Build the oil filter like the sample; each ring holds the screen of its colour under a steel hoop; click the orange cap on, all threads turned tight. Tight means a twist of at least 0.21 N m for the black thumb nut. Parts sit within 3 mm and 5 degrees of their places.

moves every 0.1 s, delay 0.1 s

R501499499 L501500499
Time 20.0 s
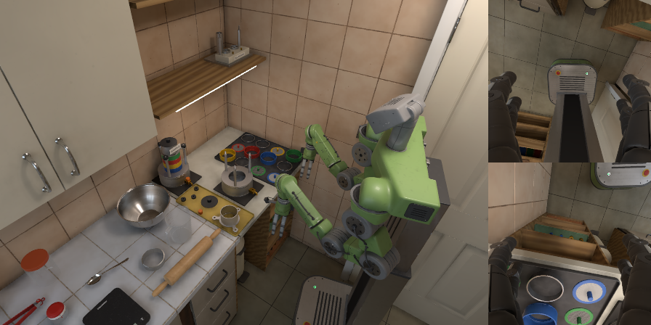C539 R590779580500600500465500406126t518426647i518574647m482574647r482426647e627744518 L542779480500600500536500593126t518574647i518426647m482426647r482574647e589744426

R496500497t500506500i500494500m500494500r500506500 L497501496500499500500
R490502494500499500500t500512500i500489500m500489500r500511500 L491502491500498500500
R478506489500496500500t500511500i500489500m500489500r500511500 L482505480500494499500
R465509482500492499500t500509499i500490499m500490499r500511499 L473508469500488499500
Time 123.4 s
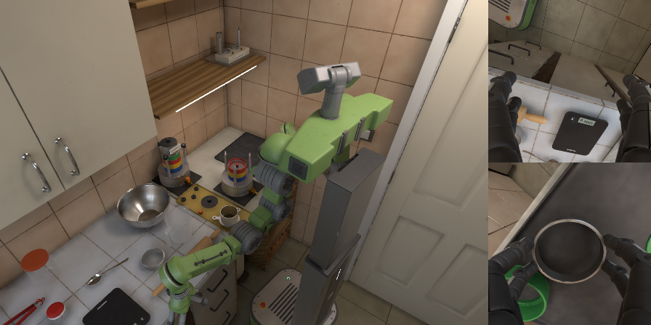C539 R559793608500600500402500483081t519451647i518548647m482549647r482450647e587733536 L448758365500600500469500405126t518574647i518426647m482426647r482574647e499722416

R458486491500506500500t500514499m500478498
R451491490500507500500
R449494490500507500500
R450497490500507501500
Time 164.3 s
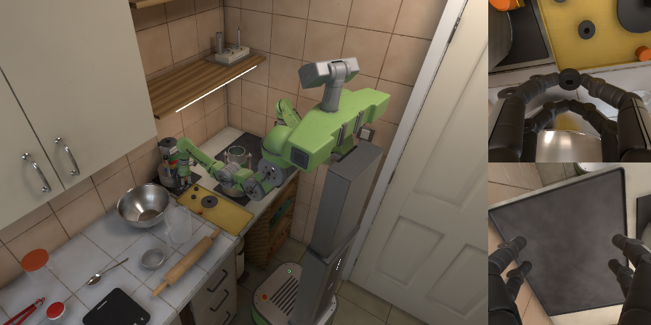C539 R551756607500600500424501435106t519439646i518561646m482561647r482439647e588718543 L413773537481597484568501426020t518518646i518482646m482495642r482506642e482719496

L497453490t500484494i500524490m500509495r500490495
L497465493t500485494i500523491m500509496r500491496
L498479496t500486495i500521492m500507497r500493497
L499489498t500487496i500519493m500505498r500495498
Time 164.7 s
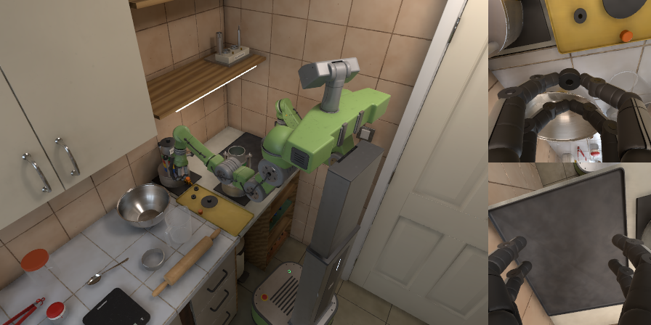C539 R551756607500600500424501435106t519439646i518561646m482561647r482439647e588718543 L412756534482597484568501426020t518518646i518482646m482494642r482506642e481711495

L500495499t500488496i500518493m500504498r500496498
Lt500489496i500517494m500503499r500497499
L501499498t500491497i500514496m500501500r500499500
Lt500492497i500512496m500499500r500501500
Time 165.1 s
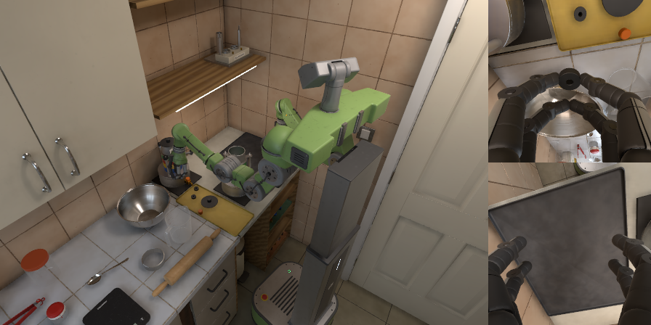C539 R551756607500600500424501435106t519439646i518561646m482561647r482439647e588718543 L411754534482597484568500427021t518518647i518481646m482494643r482506643e481709496

Lt500493498i500510497m500497501r500503501e499492501
Lt500494498i500509497m500497501r500503501 B494495500
Lm500497501r500503501 B483488500
B470480500
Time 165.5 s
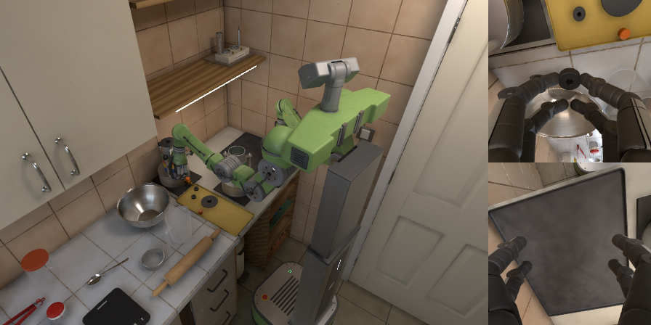C539 R552756607501600500424501435106t519439646i518561646m482561647r482439647e589718543 L412755534482597483568500427022t518519647i518481647m482491644r482509644e482709495

Li500510497m500499500r500500499 B460474500
Lt500492497i500512496m500502499r500498499 B453469499
Lt500491497i500513496m500504499r500496499 B449466499
Lt500490496i500514495m500505498r500496499 B449465500
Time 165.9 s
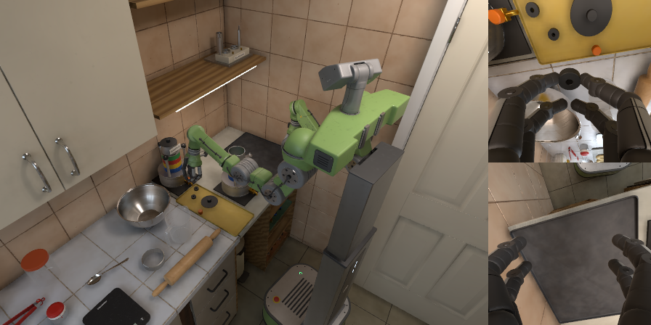C539 R574756602500600501424501435106t519439646i518561646m482561647r482439647e607718539 L434754530482597484568500427021t518518647i518481647m482491643r482509643e500709491

B453468500
Lt500491497i500513496m500501500r500499500 B459472500
Lt500492497i500512496m500499500r500501500 B468479500
Lt500493497 B479486500
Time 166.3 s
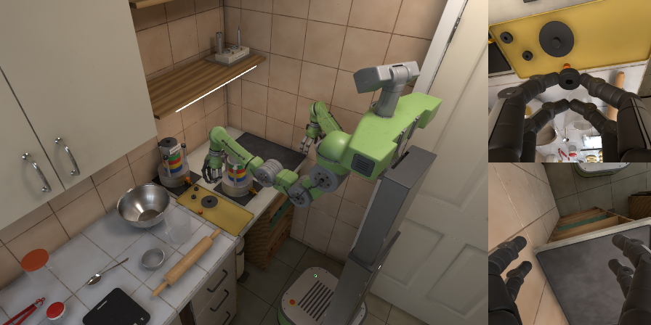C539 R599756598500600500424500435106t519439646i518561646m482561647r482439647e634718534 L459753525481597483568500426021t518518647i518481647m482493643r482507643e527708487

Li500511496m500499500r500501500 B491494500
Li500512496
Lt500490497i500515495m500503499r500496499
Lt500487495i500519493m500507497r500493497
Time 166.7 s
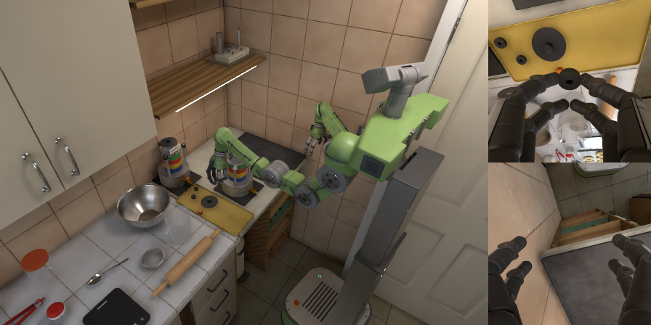C539 R601756597500600500424500435106t519439646i518561646m482561647r482439647e637718534 L461754524482597484568500426021t518518646i518481647m482492643r482508643e530708486

Li500520492m500507497r500493497
Li500518493m500505498r500495498
Lt500489496i500517494m500503499r500497499
Lt500490496i500516494m500502499r500498499
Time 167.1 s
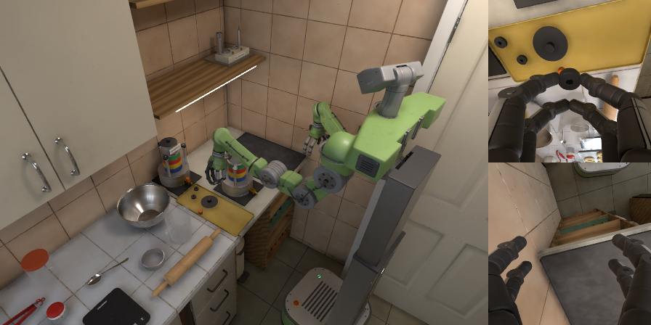C539 R600756597500600500424501435106t519439646i518561646m482561647r482439647e637718533 L460754525482597484568500426021t518518646i518481647m482494642r482506643e530709486

Lt500490497i500515495
Lt500491497i500514495m500501500r500499500
hold
L503497501500498500500i500513496m500501500
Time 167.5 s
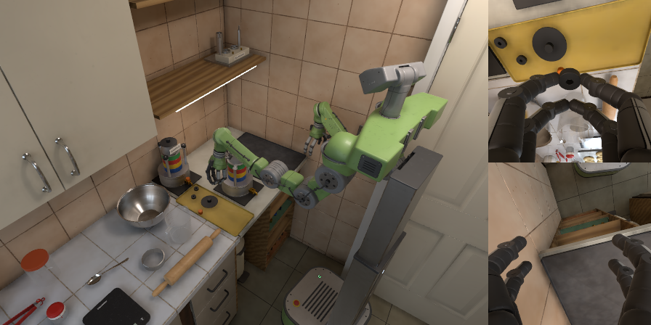C539 R600756597500600500424501435106t519439646i518561646m482561647r482439647e637718533 L461754525482597484568500426021t518518646i518481647m482493643r482507643e530709486

L510491504501495500500t500491497i500512496m500501500r500500499
L520482509501487500500t500492497m500499500r500501500
L530474516501477499500i500511496
L536468522500469499500
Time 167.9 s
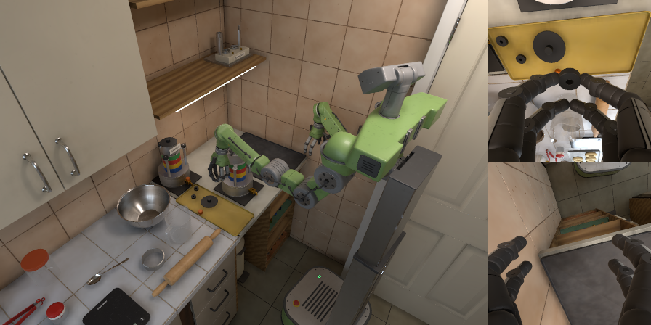C539 R601756597500600500424501435106t519439646i518561646m482561647r482439647e637718533 L468748529486597482580501440021t518518646i518481647m482492643r482508643e532705489

L538466525500466499500i500512496m500501500r500499500
L535470523499468499500t500491497i500514495m500502499r500498499
L529477518499474500500t500490497i500515495m500503499r500497499
L521485511499483500500r500498499
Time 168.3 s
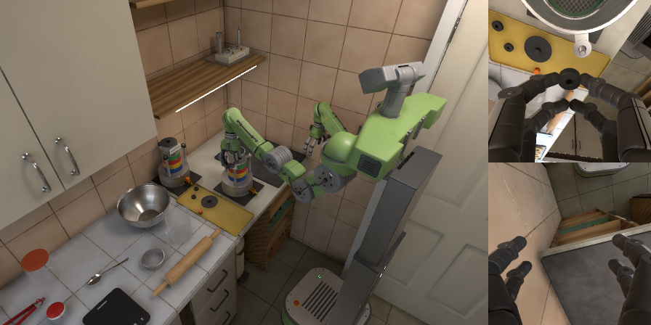C539 R601756597500600500424501435106t519439646i518561646m482561647r482439647e637718533 L482736538495597477598500481021t518518646i518481647m482493643r482507643e534693496

L513493505500491500500t500491497i500514495m500502499
L506498501i500513496m500501500r500499500
Lt500493497i500511496m500499500r500501500
L501500499500500499500i500510497m500498501r500502501
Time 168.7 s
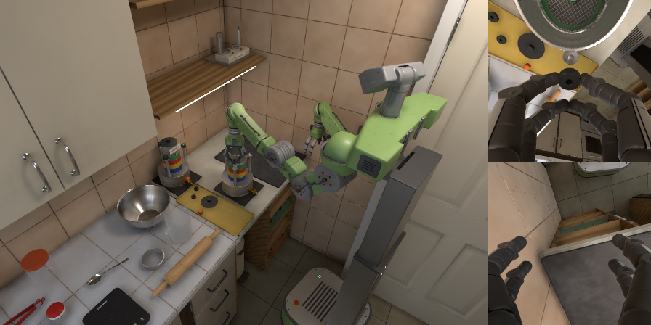C539 R601756597500600500424501435106t519439646i518561646m482561647r482439647e637718533 L485734540497597476599500489021t518518647i518481647m482493643r482507643e535690497

Lt500494498m500497501r500503501
Lt500492497i500512496m500499500r500501500
L501502500t500490496i500515494m500504498r500496498
L501508502t500489496i500516494m500505498r500495498
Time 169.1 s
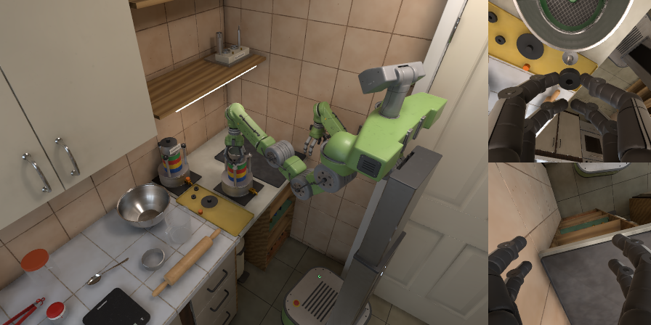C539 R600756597500600500424501435106t519439646i518561646m482561647r482439647e637718533 L485735540498597476599500489021t518518646i518481647m482492643r482508643e535690497

L501511503t500488496i500517494m500506498r500494498
L501511501i500518493m500505498r500495498
L501509499i500517494m500504498r500496498
L501509498t500489496i500516494m500503499r500497499
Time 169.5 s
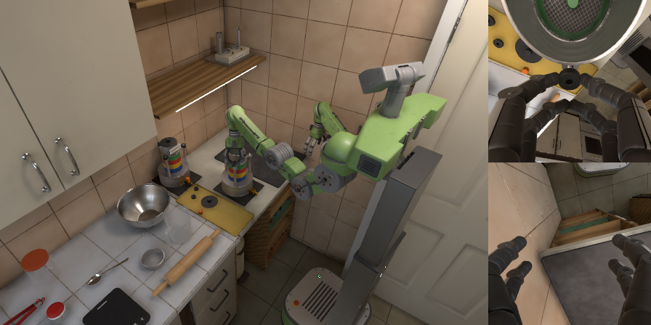C539 R601756597500600500424501435106t519439646i518561646m482561647r482439647e637718533 L485740542498597476599500489021t518518646i518481647m482494642r482506643e535694498

L501507498t500491497i500514495m500501500r500499500
L501505498i500513496m500500501r500500501
L500502499t500492497i500512496m500499500r500501500
Li500511496m500499500r500501500
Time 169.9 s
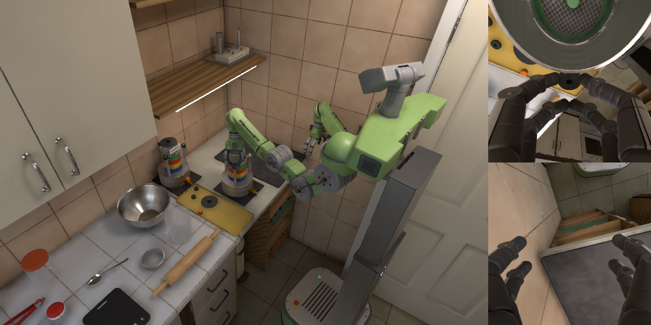C539 R601756597500600500424501435106t519439646i518561646m482561647r482439647e637718533 L485742542498597476599500489021t518518647i518481647m482493643r482507643e535697498

Lt500493498i500510497m500498500r500502500
Lt500494498
Lt500493497i500512496m500499500r500501500
Lt500492497m500502500r500498500
Lt500490497i500514495m500503499r500497499
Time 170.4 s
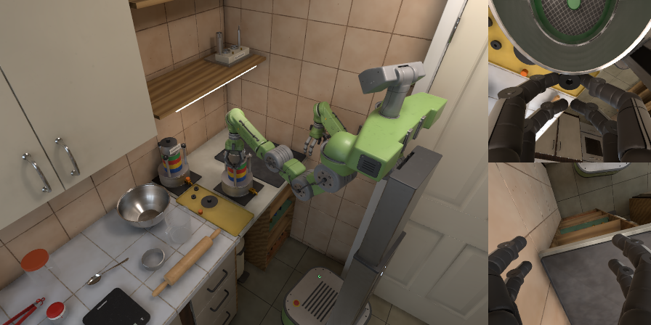C539 R601756597500600500424501435106t519439646i518561646m482561647r482439647e637718533 L485742542498597476599500489022t518519646i518481647m482491643r482509643e535697498

L502499497t500488496i500517494m500506498r500494498
Lt500489496
Lt500491497i500515495m500502499r500498499
Lt500493497i500512496m500499500r500501500
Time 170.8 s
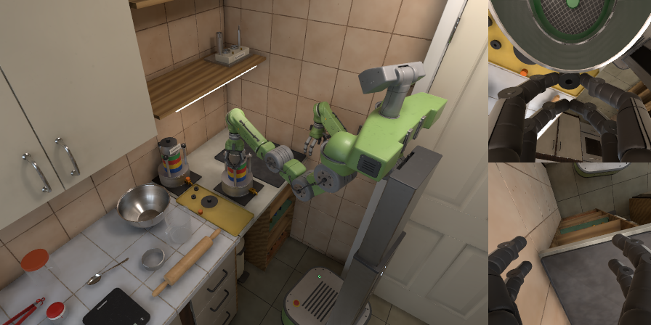C539 R601756597500600500424501435106t519439646i518561646m482561647r482439647e637718533 L485742541498597476599500489021t518518646i518481647m482494643r482507643e535697497

Lt500494498i500510497m500497501r500503501
Lt500495498i500509497m500496501r500504501
L501501498t500494498i500510497m500498501r500502501
L501503498t500495498i500509497m500501500r500499500
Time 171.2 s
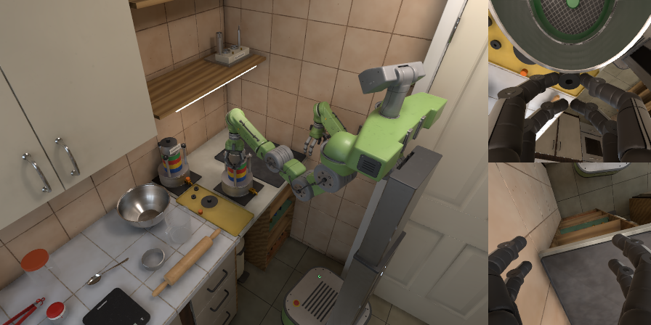C539 R601756597500600500424501435106t519439646i518561646m482561647r482439647e637718533 L485742541498597476599500489022t518518646i518481647m482490644r482510644e535697497

L501504498t500498499i500503499
L501503498501500500500t500501500i500499500m500501499r500499499
L500502497507500500500t500502500i500499500m500499500r500501500
L500503495513500499500t500502500i500498500m500497500r500503500e501518483
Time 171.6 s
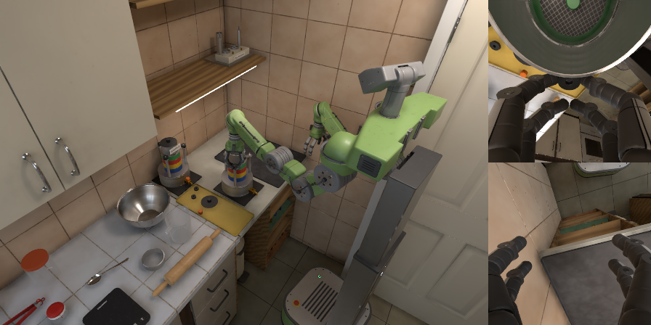C539 R601756597500600500424500435106t519439646i518561646m482561647r482439647e637718533 L485744541498598480599500489025t518520646i518479647m482492643r482509643e535700496

Re499499502 L500503494516500498500t500503500i500498500m500496500r500504500e501523480
L499502495515500498500t500503500i500496500m500495500r500505500
L494501495510500499500t500502500i500498500m500492501r500508501
L488500495m500491502r500508502
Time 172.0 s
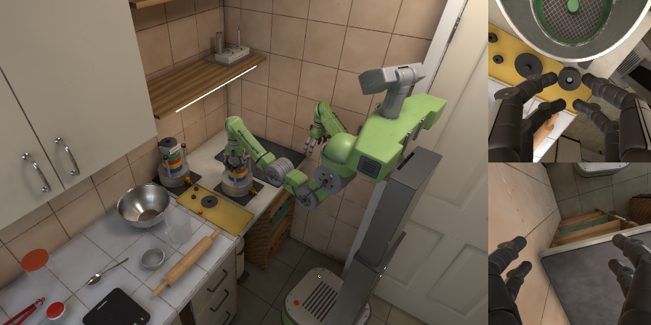C539 R601756597500600500424501435106t519439646i518561646m482561647r482439647e637717533 L484745540500600500599500489031t518523646i518476647m482486644r482514644e536708489

L487500492m500492502r500507502
L492500490i500501500
L510500489t500493499m500498501
Re499501501 L526500492t500492499e520500490
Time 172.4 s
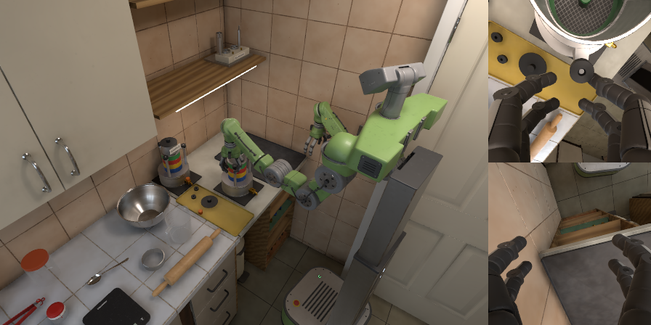C539 R601756597500600500424500435106t519439646i518561646m482561647r482439647e637717533 L482745538500600500599500489035t518527647i518476647m482479645r482520645e534709487

L523499500r500501501
L511499507t500499500m500499501r500502501
L504500512t500501500i500502499
L504500516i500504499
